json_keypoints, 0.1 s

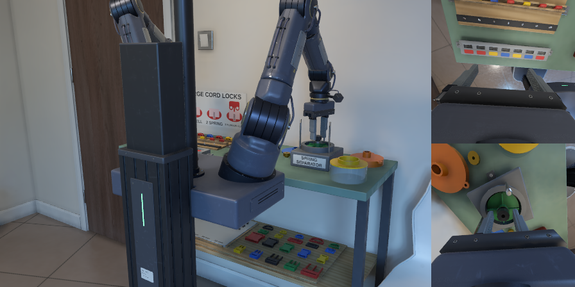R 457 -195 106, 0 0 -100, -94 33 0, 42. L 332 415 197, 0 0 -100, 0 -100 0, 110. Base. Camera -914 -741 442, 78 57 -24, 58 -81 -2
{"right": {"points": [456.7, -194.7, 225.7, 486.0, -205.4, 105.8, 427.7, -184.8, 105.6]}, "left": {"points": [332.1, 415.6, 316.7, 331.8, 350.5, 196.8, 331.8, 480.5, 196.7]}, "base": [0.0, 0.0, 0.000]}

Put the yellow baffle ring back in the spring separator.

{"right": {"points": [457.2, -195.2, 240.0, 486.6, -205.7, 120.1, 428.2, -185.1, 120.0]}, "left": {"points": [331.9, 415.4, 316.8, 331.8, 350.4, 196.8, 331.8, 480.4, 196.7]}, "base": [0.0, -0.1, 0.000]}
